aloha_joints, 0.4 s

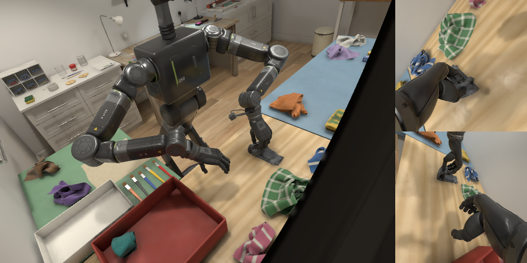R joints 36 65 -53 122 69 -49 -6, 375 -191 918, 4 4 -100, 58 82 5, 59, tips 15 10 124, 21 84 125, 4 84 125, -13 85 122, -27 87 110. L joints 67 32 -93 111 43 -75 72, 390 61 860, -23 6 -97, -94 23 24, 3, tips 16 -41 122, 20 -58 124, 4 -60 125, -13 -56 122, -28 -58 109. Torso joints 358. Base. Camera 843 -561 1619, -63 44 -64, 68 72 -17
[1.163, 0.563, -1.630, 1.940, 0.748, -1.303, 1.254, 0.04, 0.016, -0.041, 0.122, 0.020, -0.058, 0.124, 0.004, -0.060, 0.125, -0.013, -0.056, 0.122, -0.028, -0.058, 0.109, 0.635, 1.130, -0.929, 2.128, 1.203, -0.857, -0.106, 0.62, 0.015, 0.010, 0.124, 0.021, 0.084, 0.125, 0.004, 0.084, 0.125, -0.013, 0.085, 0.122, -0.027, 0.087, 0.110, 0.358, 0.000, 0.000, 0.000]

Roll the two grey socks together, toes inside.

[1.213, 0.469, -1.581, 1.705, 1.102, -1.383, 1.087, 0.00, 0.016, -0.048, 0.119, 0.020, -0.053, 0.123, 0.004, -0.058, 0.124, -0.013, -0.056, 0.122, -0.027, -0.058, 0.109, 0.636, 1.131, -0.928, 2.129, 1.205, -0.858, -0.106, 0.62, 0.015, 0.010, 0.124, 0.021, 0.084, 0.125, 0.004, 0.084, 0.125, -0.013, 0.085, 0.122, -0.027, 0.087, 0.110, 0.357, 0.000, 0.000, 0.000]
